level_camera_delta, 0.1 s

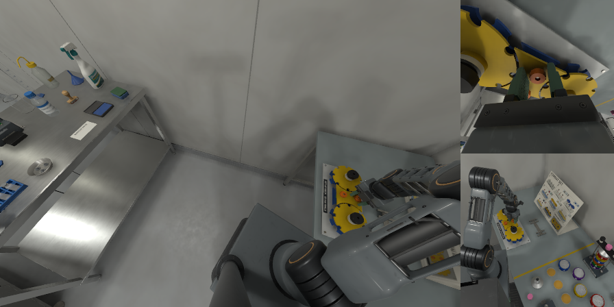R 559 670 179, 0 100 0, 36 0 -93, 35. Base. Camera 1600, 0 86 52, 100 0 0

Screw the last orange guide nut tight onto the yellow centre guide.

R500500500500437500500
